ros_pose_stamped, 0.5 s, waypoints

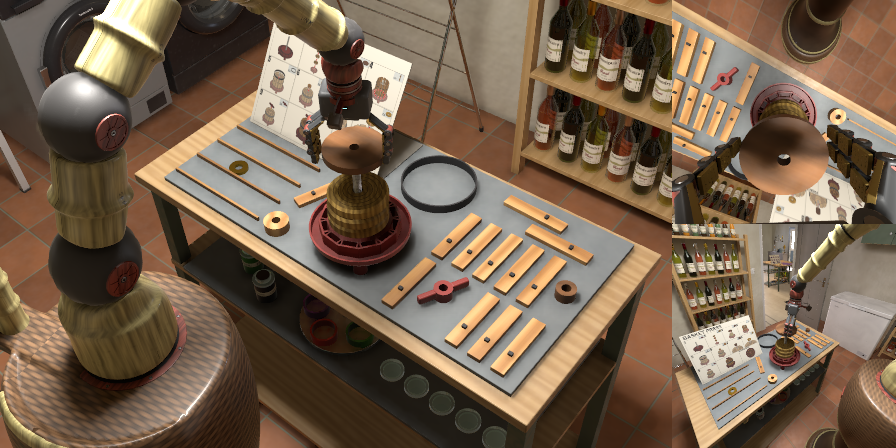R 597 -94 277, 6 2 -100, -31 95 0, 125. Base. Camera -445 -728 1315, 59 39 -71, 49 -87 -7
pose: {position: {x: 0.5965, y: -0.0936, z: 0.2773}, orientation: {x: -0.157, y: 0.987, z: 0.006, w: 0.031}}
gripper: {position: 0.1254}
base: {forward: 0.0000, left: 0.0000, turn_left: 0.000}

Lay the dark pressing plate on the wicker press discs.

pose: {position: {x: 0.5964, y: -0.0938, z: 0.2644}, orientation: {x: -0.157, y: 0.987, z: 0.007, w: 0.035}}
gripper: {position: 0.1158}
base: {forward: -0.0001, left: -0.0001, turn_left: 0.000}
